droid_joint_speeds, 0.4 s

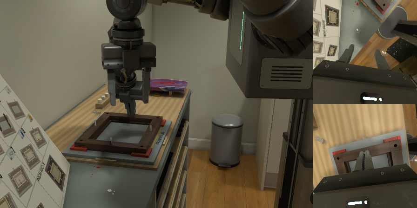R joints 103 -1 -128 104 -73 12 108, 445 -159 64, -7 -40 -91, -99 16 0, 4. L joints 132 33 -123 134 -61 19 112, 399 235 236, 0 0 -100, -96 -28 0, 62. Torso joints 801. Base. Camera 300 968 472, 5 -95 -32, -100 -5 1

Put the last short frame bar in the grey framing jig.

[0.00, 0.00, 0.00, 0.00, 0.00, 0.00, 0.00, 0.83, 0.00, 0.00, 0.00, 0.00, 0.00, 0.00, 0.00, 0.44, 0.000, 0.000, 0.000, 0.000]
